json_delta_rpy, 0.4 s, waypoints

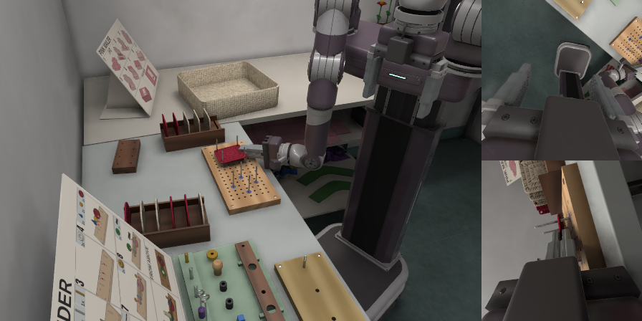R 346 -273 42, 43 -89 -14, -5 13 -99, 4. L 429 198 419, 0 0 -100, 0 -100 0, 94. Base. Camera 1049 457 718, -56 -59 -58, -73 68 1

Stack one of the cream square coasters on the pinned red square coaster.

{"right": {"position": {"x": -3.0, "y": 0.0, "z": 0.5}, "grip": 0.16}, "left": {"position": {"x": 0.3, "y": 0.3, "z": -0.2}}, "base": {"forward": -0.1, "left": 0.0, "turn_left": 0.0}}
